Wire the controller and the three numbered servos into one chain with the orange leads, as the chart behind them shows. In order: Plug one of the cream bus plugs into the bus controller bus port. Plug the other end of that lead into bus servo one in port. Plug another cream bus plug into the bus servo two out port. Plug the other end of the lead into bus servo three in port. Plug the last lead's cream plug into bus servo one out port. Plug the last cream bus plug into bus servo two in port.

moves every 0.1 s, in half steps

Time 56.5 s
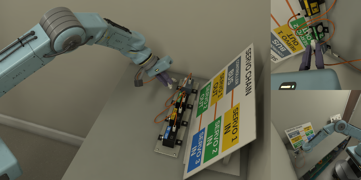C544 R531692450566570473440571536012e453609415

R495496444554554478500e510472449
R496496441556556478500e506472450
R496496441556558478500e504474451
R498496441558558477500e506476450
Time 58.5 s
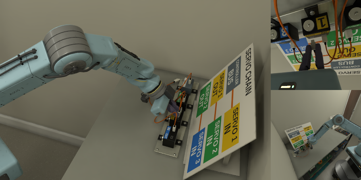C544 R539698422567570477533499594012e461608391

R500504500
R500506500499498498500
R500508500
R498506501
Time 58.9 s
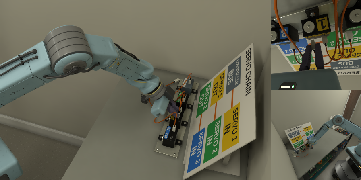C544 R539699422568570477533499595012e461609391

R498506501
R500506500
R500506500
R500508500
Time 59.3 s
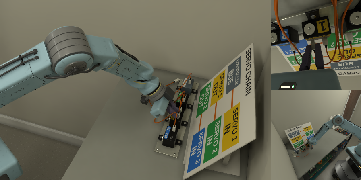C544 R538699422568569477533499595012e461609391

R500510500
R502514499
R502516499
R502518499
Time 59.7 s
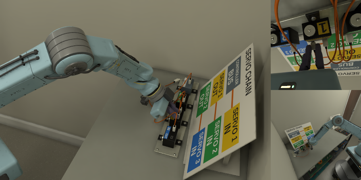C544 R538700422569569477533499595012e462610392

hold
hold
R502506499
R500500500
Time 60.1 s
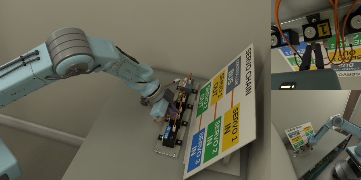C544 R538701422568569477533499595012e462611392

R500498500
hold
hold
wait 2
R500498500500500500510
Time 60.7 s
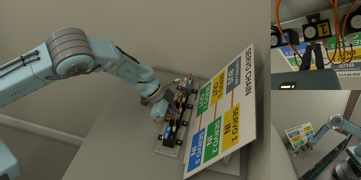C544 R539701422568570477533499595012e462610391

R499498503500500500506
R493494505
R482490509500500500507
R462476518501498502500
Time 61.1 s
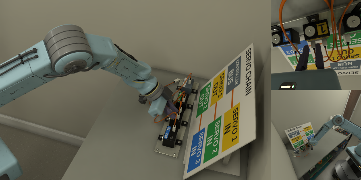C544 R536699424568570478532499595022e461609392

R444464527500492504500
R437458553498478512500e474450500
R446464580497462519500e480464499
R481484603496454523500e498500512
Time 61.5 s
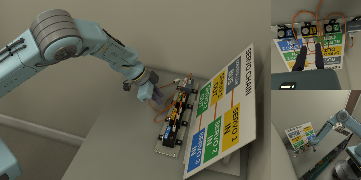C544 R524691437564576490512503599025e456599392

R513500618498452522500e516538524
R529508620499452518500e524558527
R528508618500452515500e527568530
R529512609501454513500e525574531
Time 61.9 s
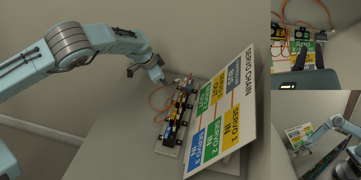C544 R529692463553584510476504597025e460610398

R531518604502456510500e524586538
R529526588503460507500
R525536561504466505500
R520536533503478503500
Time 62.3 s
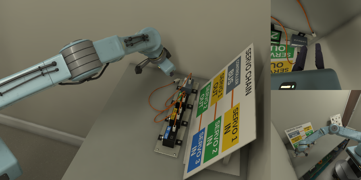C544 R534699480544587524451501587025e464628406

R515530516
R509516505
hold
hold
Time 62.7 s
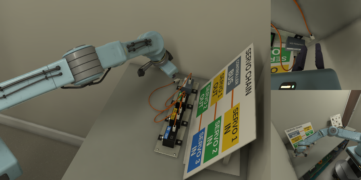C544 R536702481543587525449500586025e465633408

hold
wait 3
R509510505500504500500
R519522510501508502500
R527534513501510502500
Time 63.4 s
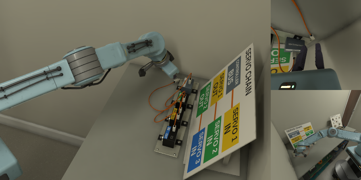C544 R538704482543587524452500588025e464637410

R530538511500510500500
R522536511500508500500
R514530507
R510518503
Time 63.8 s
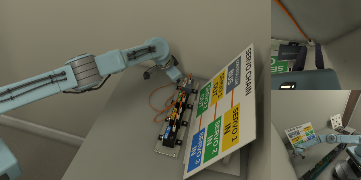C544 R543711484544587522456499590025e462649419

R505512502
hold
hold
hold
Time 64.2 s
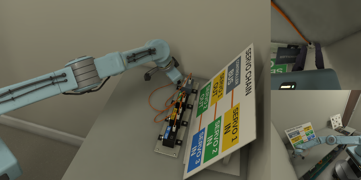C544 R543713484544587522457499590025e461652420

R502500499500500500475
hold
hold
hold
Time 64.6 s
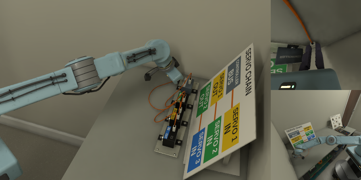C544 R543713484544587522456499590012e461652420

hold
hold
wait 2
R498490501
R498478501497496497500
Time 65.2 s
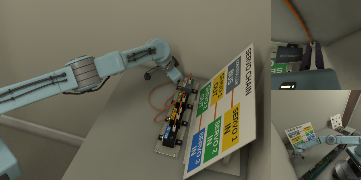C544 R543711484545587522456500590012e461651420

R497462499480476487500
R495452498461454477500
R494444490448442471500
R494448479439438471500e494434491
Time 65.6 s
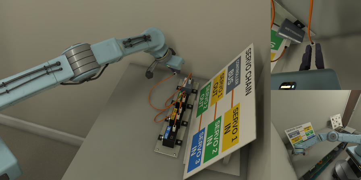C544 R542701483554583513432535564012e460640419

R493456466433438473500e495436487
R491464456430440476500
R492474447427442480500
R492484443424442483500
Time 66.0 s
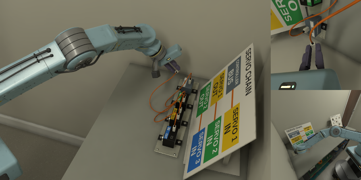C544 R540694472567575497425567500012e459626417

R491490441424446487500
R491490441423448490500
R493492440419452492500
R498494441416454495500e484478513
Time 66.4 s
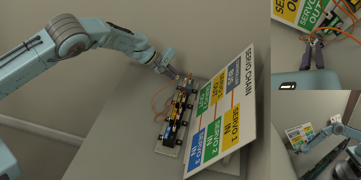C544 R539692459576562483443551436012e455616418

R507498443414456500500
R520504447417462503500
R531510464432472503500
R534518478454482503500
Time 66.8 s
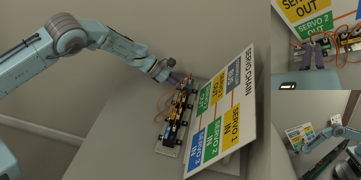C544 R544693450581551471464505407012e453618422

R527524487475490502500
R515524494
R506516498
R502510499
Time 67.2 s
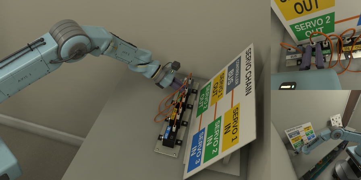C544 R547697448582549470466498406012e454624423

R500504500
hold
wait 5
R501502502
R501506502501498497500
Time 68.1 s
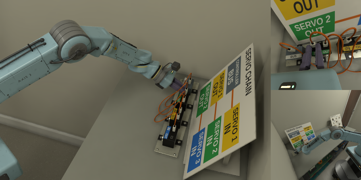C544 R547698448582549470466499406012e454624423

R500508500
R500506500
R500506500
R500506500
